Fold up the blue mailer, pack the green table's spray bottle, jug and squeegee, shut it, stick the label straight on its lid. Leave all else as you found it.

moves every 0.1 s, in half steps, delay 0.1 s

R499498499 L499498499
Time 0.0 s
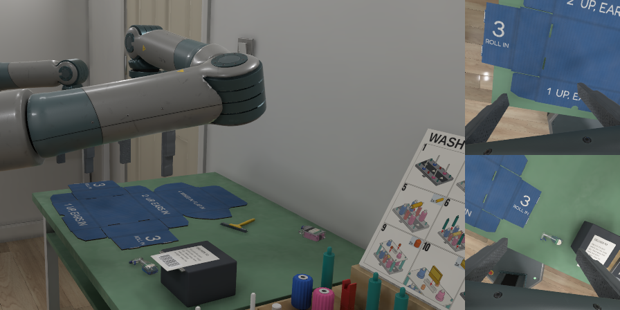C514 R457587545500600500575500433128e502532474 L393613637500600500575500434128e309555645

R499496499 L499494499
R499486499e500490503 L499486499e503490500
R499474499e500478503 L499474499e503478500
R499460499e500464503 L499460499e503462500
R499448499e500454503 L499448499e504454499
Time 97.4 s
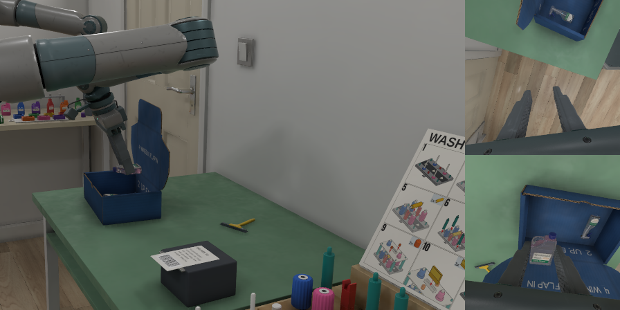C514 R435607616530593521455495589043e479519549 L396584689500600500445500416040e311506686

R464572586
R477600559
R488614530
R495612511
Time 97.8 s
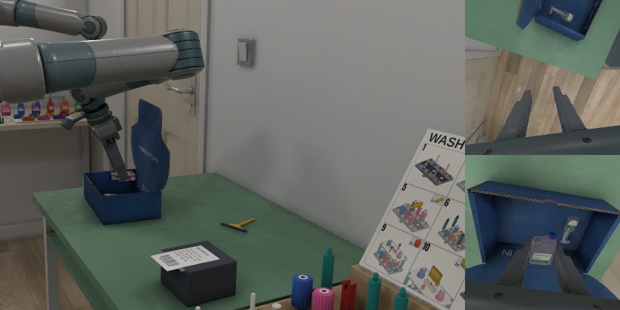C514 R429619630530593521455494589043e472526566 L396584689500600500445500416040e311506686

R500596500
R500576496
R500546496
hold
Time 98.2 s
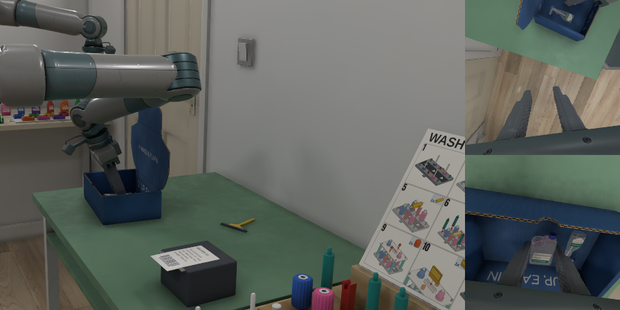C514 R428635631530593521455494589043e470538569 L396584689500600500445500416040e311505686

hold
hold
hold
hold
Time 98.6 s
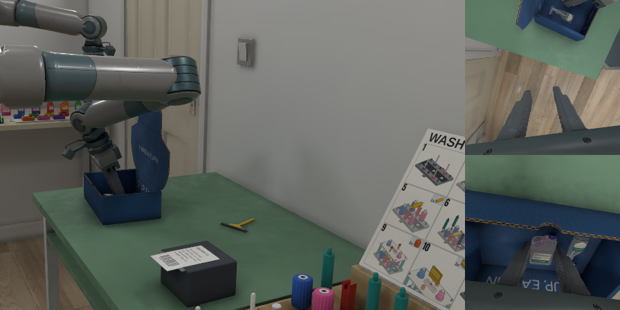C514 R429636631530593522455494589043e470540569 L396584689500600500445500416040e311505686

hold
R500500496
hold
R502500497
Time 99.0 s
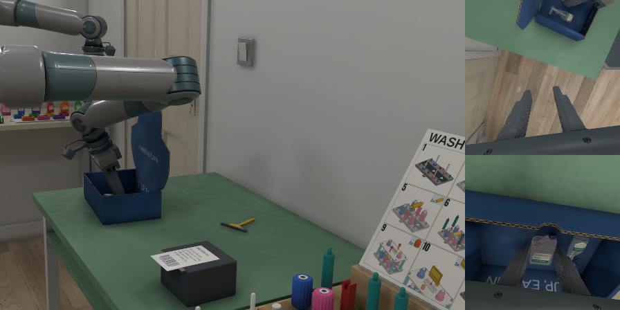C514 R429636631530593522455494589043e470540569 L396584689500600500445500416040e311506686

hold
hold
R501500498500500500513
hold
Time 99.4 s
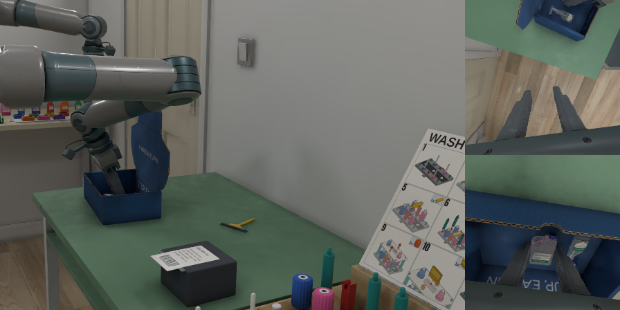C514 R429636631530593522455494589048e470540568 L396584689500600500445500416040e311506686

hold
hold
R499472497
R499428497
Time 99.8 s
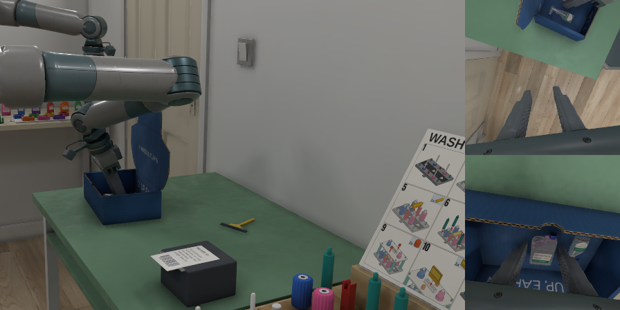C514 R429637631530593522455494589056e470540568 L396584689500600500445500416040e311506686

R502386494
R504366486e510404478
R511372464
R522392436
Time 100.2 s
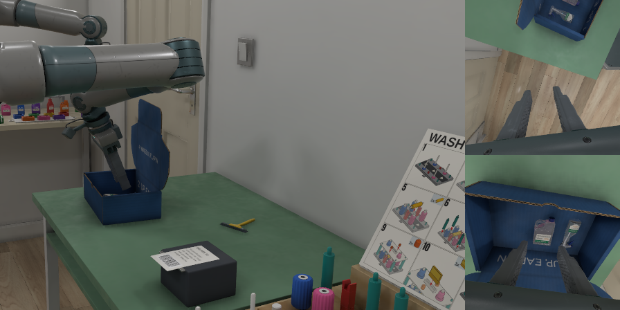C514 R429619630530593522455493589056e472530566 L396584689500600500445500416040e311506686

R535422408500504500500
R539454394501512503500
R539478394502522504500
R535494404504534505500
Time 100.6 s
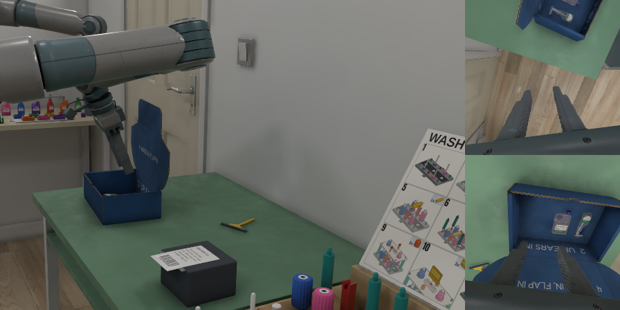C514 R435607616530593522458492590056e478519553 L396584689500600500445500416040e311506686

R532498416504544505500
R529500421505548508500
R529498421505550508500
R529498421505550508500e520506435
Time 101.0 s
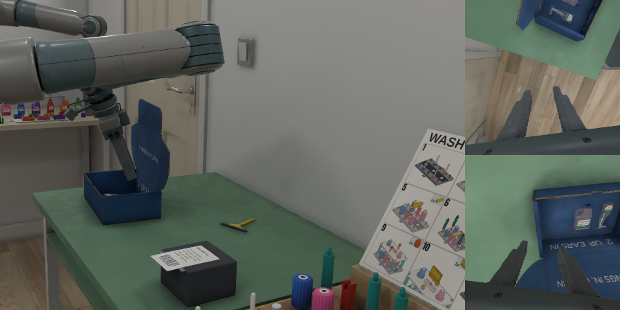C514 R440607602531594517481488597056e483521541 L396584689500600500445500416040e311506686

R530498420506550506500
R529500421506550506500
R529500421505550508503
R528500423504550509500
